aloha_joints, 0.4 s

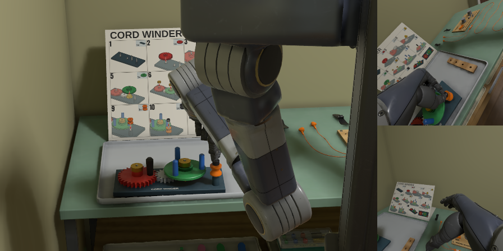R joints -4 33 -1 100 37 -73 12, 567 -13 1089, 16 68 -72, 92 15 35, 96, tips 15 -12 123, 21 106 124, 4 106 125, -13 107 122, -28 104 102. L joints -32 20 64 110 9 -93 -45, 452 281 894, 0 0 -100, -98 21 0, 0, tips 15 -37 124, 17 -51 125, 6 -44 74, -10 -40 66, -21 -39 59. Torso joints 611. Base. Camera -781 150 1499, 91 14 -40, 15 -99 -1
[-0.550, 0.352, 1.124, 1.920, 0.149, -1.616, -0.791, 0.00, 0.015, -0.037, 0.124, 0.017, -0.051, 0.125, 0.006, -0.044, 0.074, -0.010, -0.040, 0.066, -0.021, -0.039, 0.059, -0.067, 0.581, -0.017, 1.743, 0.653, -1.274, 0.218, 1.00, 0.015, -0.012, 0.123, 0.021, 0.106, 0.124, 0.004, 0.106, 0.125, -0.013, 0.107, 0.122, -0.028, 0.104, 0.102, 0.611, 0.000, 0.000, 0.000]

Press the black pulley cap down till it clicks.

[-0.578, 0.303, 1.143, 1.895, 0.183, -1.561, -0.779, 0.00, 0.015, -0.046, 0.122, 0.018, -0.045, 0.123, 0.006, -0.043, 0.072, -0.010, -0.040, 0.065, -0.020, -0.039, 0.058, -0.068, 0.584, -0.017, 1.737, 0.652, -1.272, 0.217, 1.00, 0.015, -0.012, 0.123, 0.021, 0.106, 0.124, 0.004, 0.106, 0.125, -0.013, 0.107, 0.122, -0.028, 0.104, 0.102, 0.611, 0.000, 0.000, 0.000]
